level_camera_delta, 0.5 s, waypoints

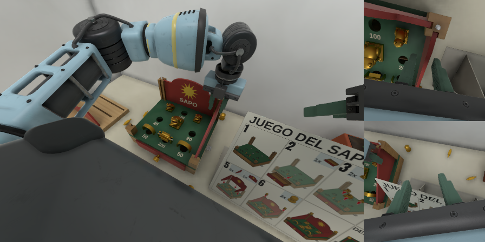R 294 182 167, 3 82 58, 100 0 -5, 49. L 125 317 313, -1 100 0, 88 1 -48, 29. Base. Camera 508, 0 78 62, 100 0 0

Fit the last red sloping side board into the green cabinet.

R500500500 L318493521500559500505
